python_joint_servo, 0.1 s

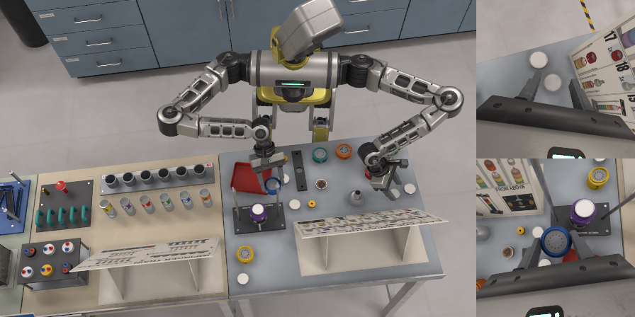R joints 99 36 -98 130 -120 75 79, 412 -52 118, 53 21 -82, 36 -93 0, 57. L joints 105 66 -123 128 58 -96 -45, 372 368 44, 19 54 -82, 94 -34 0, 56. Torso joints 310. Base. Camera 1126 25 1625, -47 -12 -88, -10 99 -8
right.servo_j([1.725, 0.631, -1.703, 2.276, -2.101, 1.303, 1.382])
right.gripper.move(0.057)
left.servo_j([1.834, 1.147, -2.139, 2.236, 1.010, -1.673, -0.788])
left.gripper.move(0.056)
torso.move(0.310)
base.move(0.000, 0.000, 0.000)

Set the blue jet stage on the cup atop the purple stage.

right.servo_j([1.731, 0.730, -1.696, 2.278, -2.091, 1.340, 1.400])
right.gripper.move(0.047)
left.servo_j([1.829, 1.154, -2.143, 2.238, 1.002, -1.670, -0.789])
